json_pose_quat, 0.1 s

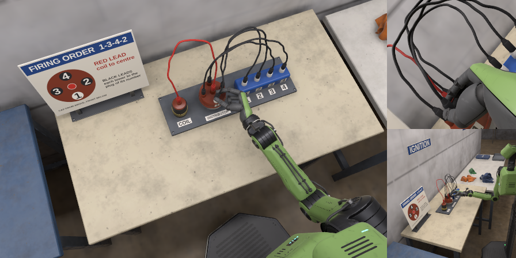R 626 -184 136, 81 58 -10, 59 -81 0, 9, tips 15 35 124, 22 59 125, 6 59 125, -10 44 56. Base. Camera 280 177 1242, 26 -18 -95, -59 -81 0
{"arm": {"position": [0.626, -0.184, 0.136], "rotation": [0.207, -0.707, -0.228, -0.637], "gripper": 0.009, "thumb": [0.015, 0.035, 0.124], "index": [0.022, 0.059, 0.125], "middle": [0.006, 0.059, 0.125], "ring": [-0.010, 0.044, 0.056]}, "base": [0.000, 0.000, 0.000]}

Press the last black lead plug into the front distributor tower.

{"arm": {"position": [0.625, -0.184, 0.134], "rotation": [0.207, -0.707, -0.229, -0.636], "gripper": 0.000, "thumb": [0.018, 0.063, 0.111], "index": [0.021, 0.046, 0.120], "middle": [0.005, 0.042, 0.117], "ring": [-0.010, 0.044, 0.055]}, "base": [0.000, 0.000, -0.001]}
